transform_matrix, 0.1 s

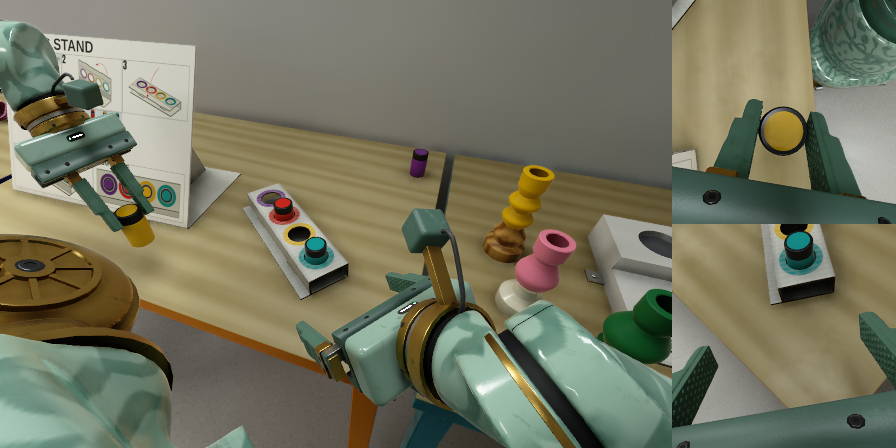R 347 202 97, 13 78 -62, 99 -15 2, 108. L 210 501 116, 13 -51 -85, -97 -23 -1, 33. Base. Head 49 41. Camera 199 63 393, 50 56 -66, 75 -66 0
right matrix: 0.080 0.988 0.131 0.347 0.610 -0.152 0.777 0.202 0.788 0.018 -0.615 0.097; gripper: 0.108
left matrix: 0.192 -0.973 0.129 0.210 -0.830 -0.231 -0.507 0.501 0.523 -0.009 -0.852 0.116; gripper: 0.033
base: 0.000 0.000 0.000
head: 0.850 0.721

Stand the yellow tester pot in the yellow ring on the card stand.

right matrix: 0.082 0.988 0.132 0.348 0.611 -0.154 0.777 0.202 0.788 0.017 -0.616 0.097
left matrix: 0.192 -0.973 0.128 0.242 -0.828 -0.231 -0.512 0.490 0.527 -0.008 -0.850 0.133; gripper: 0.027
